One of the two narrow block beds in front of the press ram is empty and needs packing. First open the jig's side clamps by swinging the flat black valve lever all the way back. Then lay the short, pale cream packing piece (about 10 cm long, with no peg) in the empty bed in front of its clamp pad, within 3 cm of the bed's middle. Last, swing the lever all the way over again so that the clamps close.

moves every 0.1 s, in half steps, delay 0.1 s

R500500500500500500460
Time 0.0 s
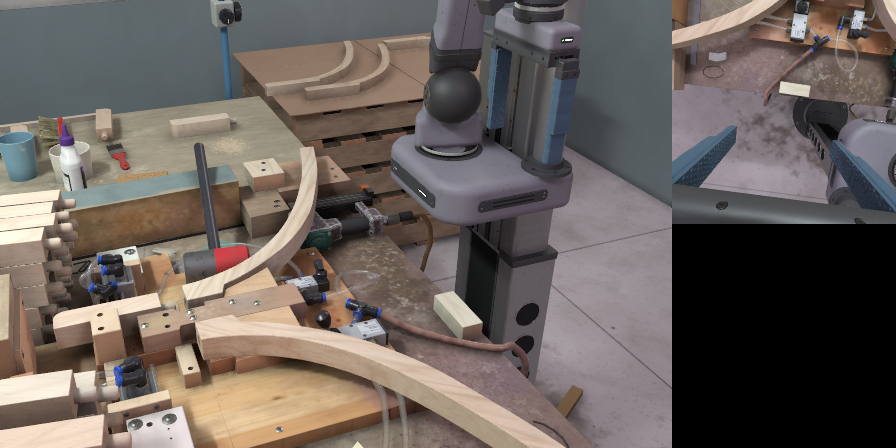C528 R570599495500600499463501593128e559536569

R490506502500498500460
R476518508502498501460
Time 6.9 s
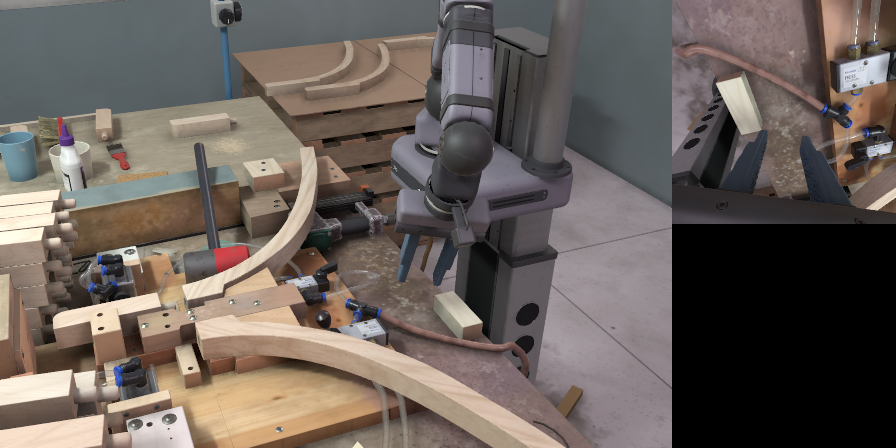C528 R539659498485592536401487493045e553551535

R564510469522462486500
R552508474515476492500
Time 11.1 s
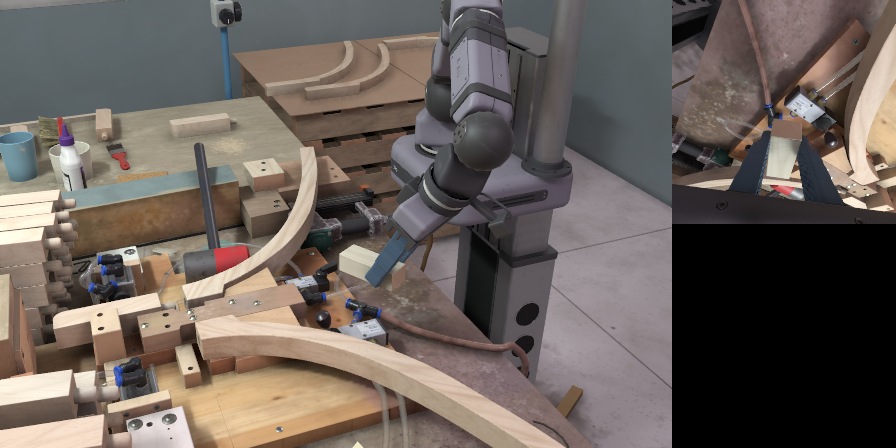C528 R519644479459587529444501417035e553557529

R416502471500462500500
R415502470499464502500
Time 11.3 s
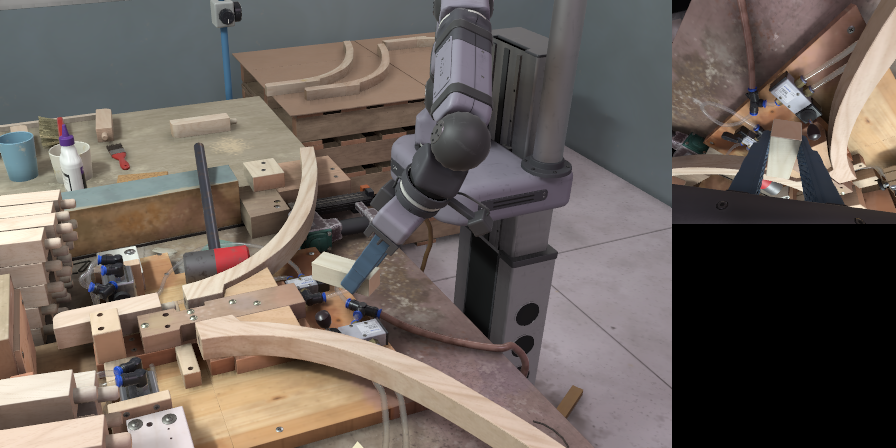C528 R509645475455587523456501410035e550557529

R416502472497464501500
R416504472498464499500
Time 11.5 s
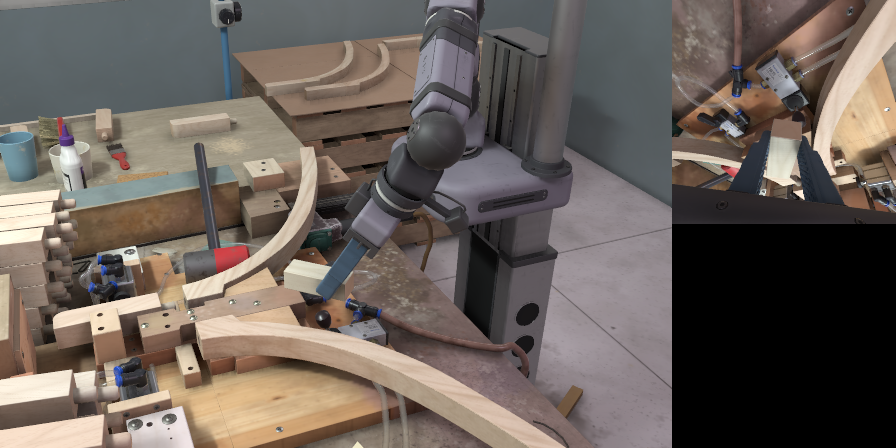C528 R500645472453587516469501405035e547557530

R416502472500464500500
R416504472499462502500
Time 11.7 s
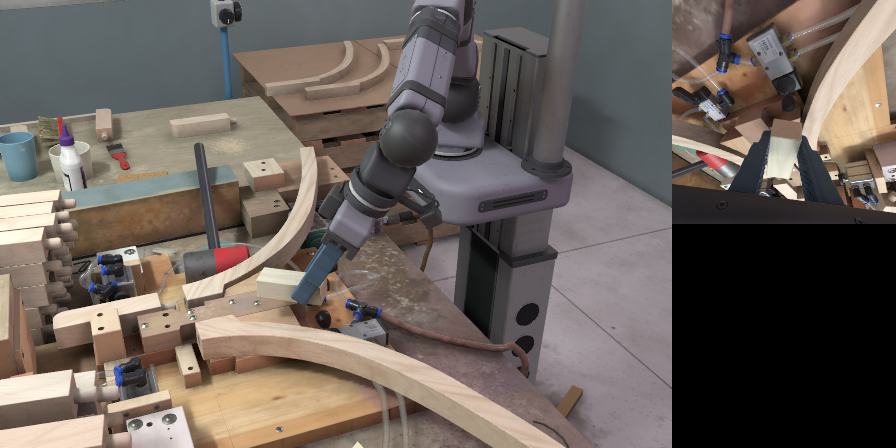C528 R493645470452587511479500402035e544557531

R416504472499462502500
R416502472500464500500
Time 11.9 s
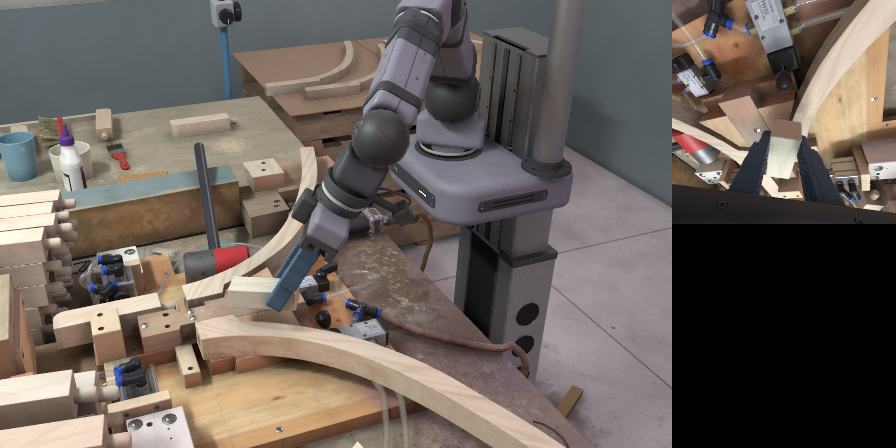C528 R482646466450587502497500400035e540557531

R416502471500464500500
R416504471500462500500
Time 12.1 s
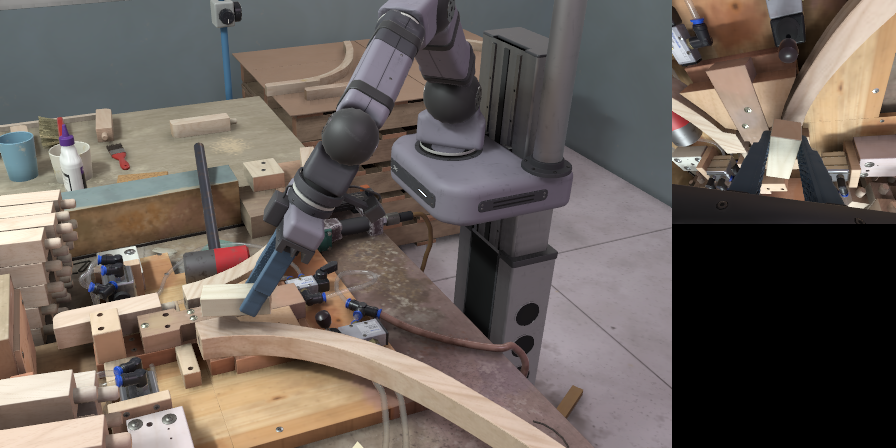C528 R472646462451587495510501401035e536559531

R414504472498464499500
R411504473497470501500
